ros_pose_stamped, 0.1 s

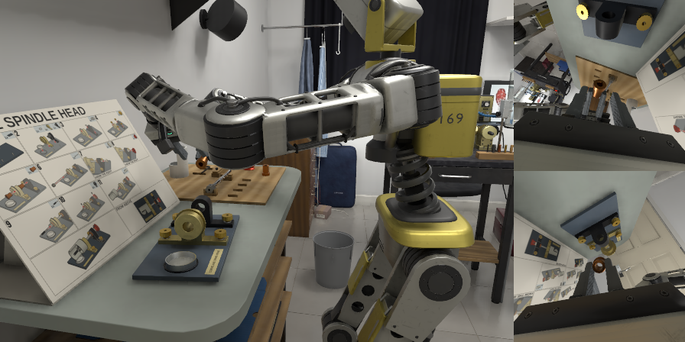R 476 -36 1019, -1 80 -60, -98 12 18, 21. L 487 22 1041, -22 -66 -72, 98 -13 -18, 42. Base. Camera 216 874 1229, 13 -96 -26, -99 -13 -2
right_pose: {position: {x: 0.4757, y: -0.0362, z: 1.0189}, orientation: {x: -0.562, y: 0.697, z: 0.350, w: 0.275}}
right_gripper: {position: 0.0207}
left_pose: {position: {x: 0.4873, y: 0.0218, z: 1.0410}, orientation: {x: 0.677, y: 0.635, z: -0.328, w: 0.177}}
left_gripper: {position: 0.0421}
base: {forward: 0.0000, left: 0.0000, turn_left: 0.000}

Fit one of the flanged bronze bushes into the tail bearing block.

right_pose: {position: {x: 0.4757, y: -0.0363, z: 1.0192}, orientation: {x: -0.562, y: 0.697, z: 0.350, w: 0.275}}
right_gripper: {position: 0.0004}
left_pose: {position: {x: 0.4819, y: 0.0084, z: 1.0253}, orientation: {x: 0.677, y: 0.635, z: -0.328, w: 0.177}}
